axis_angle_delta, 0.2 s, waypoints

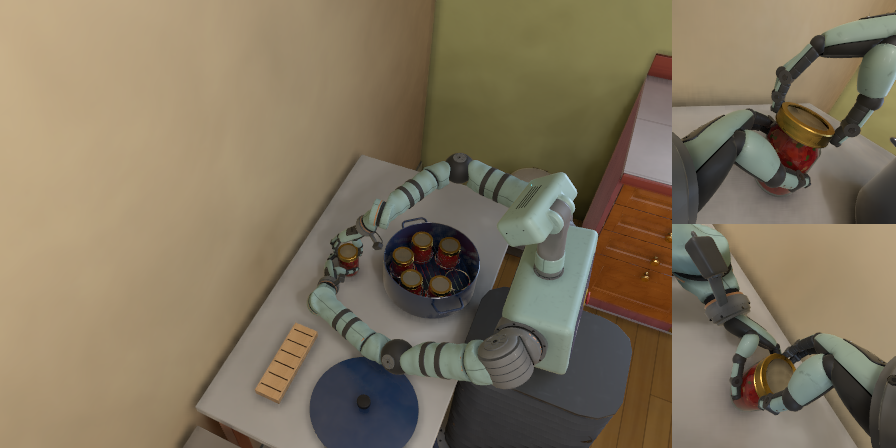R 605 -33 934, 0 0 -100, 96 29 0, 57, tips 13 6 105, 18 76 106, 3 77 105. L 607 -36 880, -44 -83 -35, -88 47 0, 59, tips 13 -5 105, 18 -76 105, 3 -77 105. Base. Camera 105 937 2345, 32 -57 -76, -90 -44 -4

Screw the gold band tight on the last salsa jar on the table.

right position: 0.2 0.0 0.0; rotation: 0.00 0.00 -1.00 27.0; gripper: 4.3; thumb: 0.2 2.2 -0.3; index: -0.1 -1.6 -0.1; middle: 0.0 -1.0 -0.1
left position: 0.1 0.1 0.0; rotation: 0.10 0.02 0.99 0.2; gripper: 4.4; thumb: 0.1 -2.4 -0.2; index: 0.0 1.7 -0.1; middle: 0.0 0.9 -0.1
base: 0.0 0.0 0.0
